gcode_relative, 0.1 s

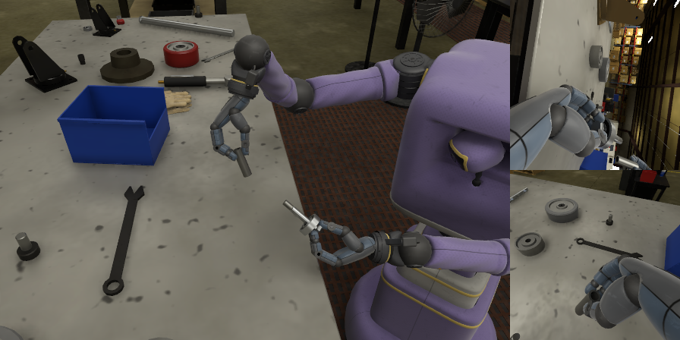R 615 -406 1136, 13 56 -82, 60 -70 -38, 8, tips 15 27 105, 26 51 106, 7 51 106. L 613 -197 1035, 17 -83 53, -81 19 55, 10, tips 17 -28 105, 26 -54 106, 7 -54 106. Camera 1118 49 1612, -61 -50 -61, -63 78 0

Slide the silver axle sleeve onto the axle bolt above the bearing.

T1 G91 G1 X6.5 Y19.1 Z3.6 A1.1 B-0.5 C3.6 S0.1
T2 G91 G1 X0.0 Y0.0 Z0.0 A0.0 B0.0 C0.0 S0.0
